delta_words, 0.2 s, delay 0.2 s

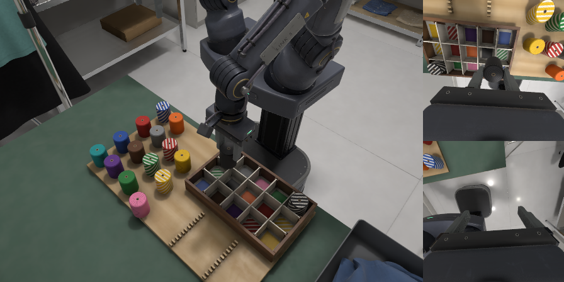R -214 519 1030, 0 100 0, -66 0 75, 110. L 35 628 511, 0 100 0, -72 0 69, 44. Base. Camera 780, -1 76 65, 100 1 0

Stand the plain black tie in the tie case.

R right 0 tipaway 0 L right 11 down 16 near 23 tipaway 0 close 5 B500500500
